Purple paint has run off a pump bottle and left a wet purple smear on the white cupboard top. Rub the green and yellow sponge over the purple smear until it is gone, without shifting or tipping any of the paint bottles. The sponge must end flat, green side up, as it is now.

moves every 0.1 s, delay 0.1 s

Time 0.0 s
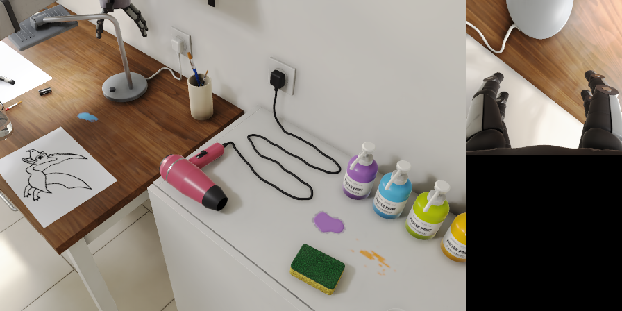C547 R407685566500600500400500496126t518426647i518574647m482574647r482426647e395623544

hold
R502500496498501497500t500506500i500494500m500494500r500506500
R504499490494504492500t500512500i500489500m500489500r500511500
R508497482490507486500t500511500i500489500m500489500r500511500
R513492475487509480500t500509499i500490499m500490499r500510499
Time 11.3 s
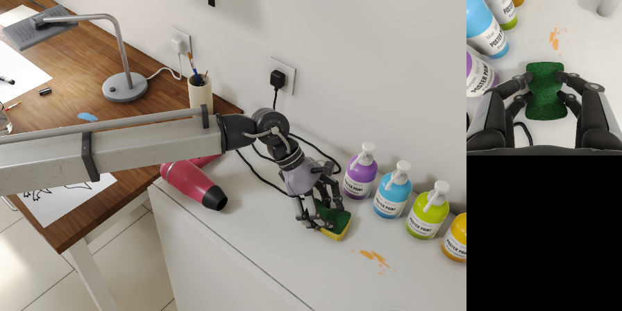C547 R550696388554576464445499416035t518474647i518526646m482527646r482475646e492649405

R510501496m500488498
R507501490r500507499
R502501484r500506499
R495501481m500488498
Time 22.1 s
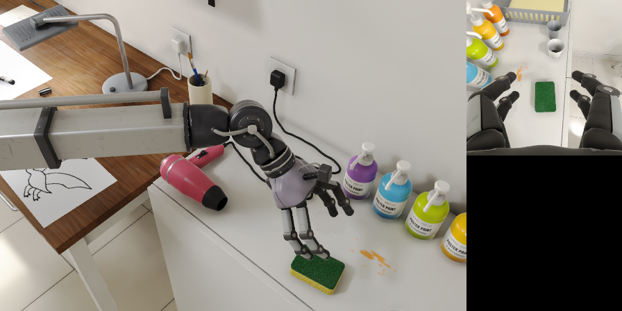C547 R540664357557573463446500416089t519447647i518553647m482553647r482447647e480620378

hold
hold
hold
hold
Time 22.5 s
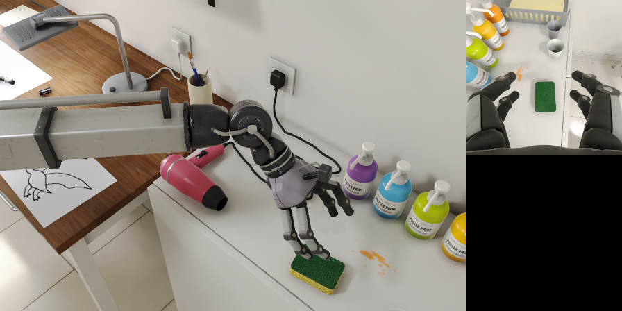C547 R540664357557573463446500416089t519447647i518553647m482553647r482447647e480620378

hold
hold
hold
hold
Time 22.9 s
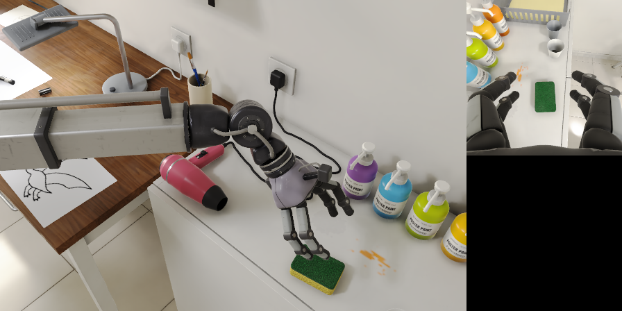C547 R540664357557573463446500416089t519447647i518553647m482553647r482447647e480620378

done
